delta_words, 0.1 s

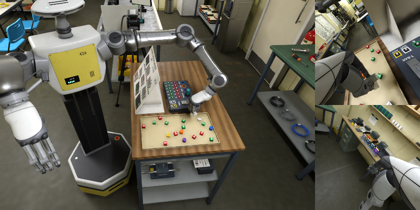R -300 476 312, 0 100 0, 57 0 -82, 104, tips 9 -10 133, 25 112 135, 7 113 135, -11 113 131. L 238 790 795, 0 100 -1, 96 0 30, 5, tips 16 -35 134, 17 -64 136, 7 -48 70, -11 -45 61. Base. Camera 899, 2 69 73, 100 -3 0

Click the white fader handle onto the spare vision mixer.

R right 0 L left 3 up 24 away 44 cw 3 tipleft 1 close 5t504464483i507535482m500499498r499498499 B500500500
